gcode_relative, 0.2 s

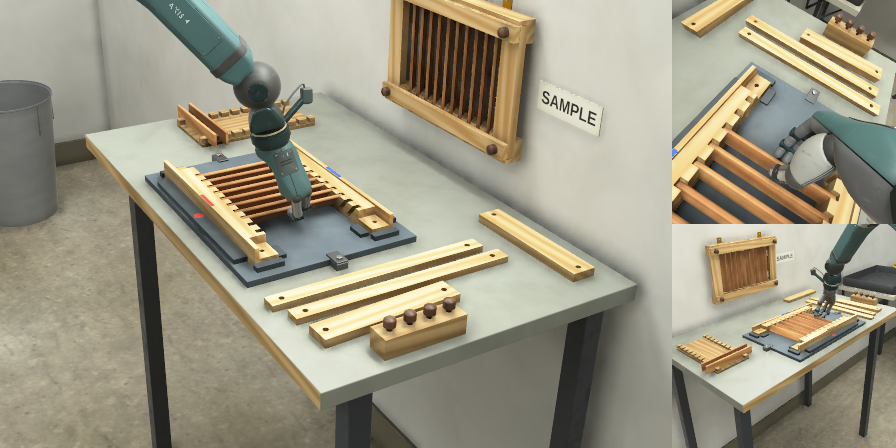R 656 -224 38, 27 52 -81, 0 -84 -54, 11, tips 15 34 124, 21 60 125, 4 60 125. Base. Camera -55 -1528 763, 46 76 -46, 86 -51 1

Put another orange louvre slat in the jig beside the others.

G91 G1 X4.2 Y19.6 Z22.5 A-1.7 B-1.4 C4.8 S11.3
